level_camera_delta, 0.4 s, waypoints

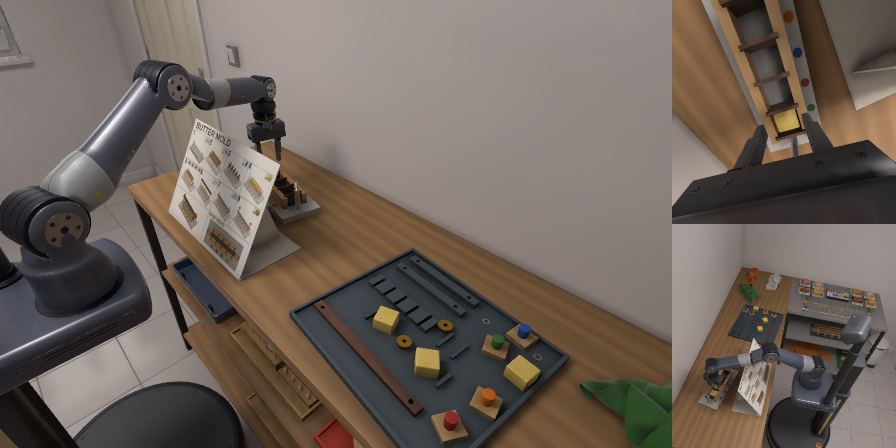R -220 537 1155, 0 100 0, -86 0 -50, 52. Base. Camera 649, 0 57 82, 100 0 0

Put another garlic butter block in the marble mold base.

R560440387500521500500 B500500500
